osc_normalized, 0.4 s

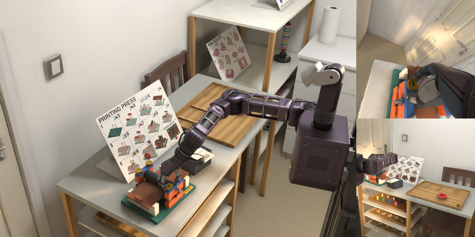R 537 127 119, 0 1 -100, 78 63 0, 29, tips 13 21 105, 21 63 106, 5 62 106, -9 34 55, -18 33 50. Base. Camera 171 1191 1153, 25 -80 -55, -95 -30 0

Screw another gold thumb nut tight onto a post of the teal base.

[0.085, 0.047, -0.002, 0.004, -0.005, 0.028, 0.39, 0.000, 0.000, 0.000, 0.004, 0.001, -0.001, 0.001, -0.001, 0.001, 0.000, 0.000, 0.000, 0.000, 0.000, 0.000, 0.000, -0.001, -0.001]
